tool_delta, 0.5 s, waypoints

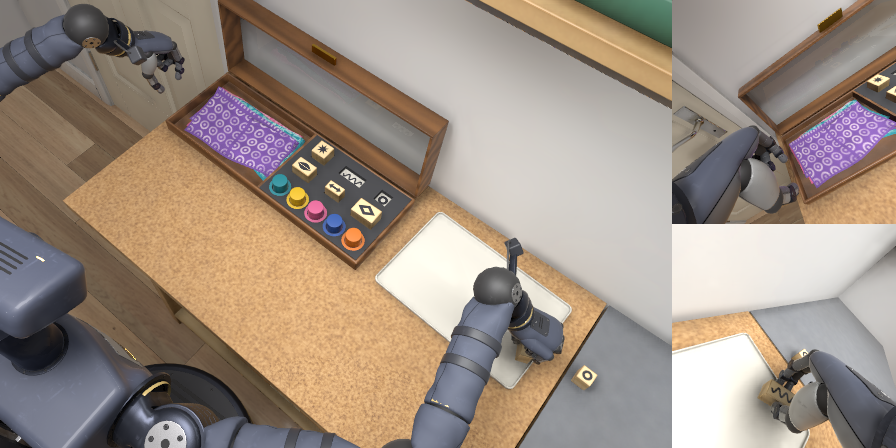R 375 1043 363, 0 100 0, 96 0 -29, 19, tips 15 30 124, 24 64 125, 6 64 125, -9 40 58, -21 41 53. L -326 913 874, 7 100 -5, -64 0 -77, 19, tips 15 -23 124, 15 -70 126, 6 -43 74, -10 -41 66, -21 -39 60. Base. Camera 1081, 2 86 51, 100 -2 0

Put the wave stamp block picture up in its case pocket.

R506488450500500500485t501516495i499492498m499492497r499503498l500501499 L500500500500501500499t500499500i500500500m500500500r500500500l500500500 B500500500
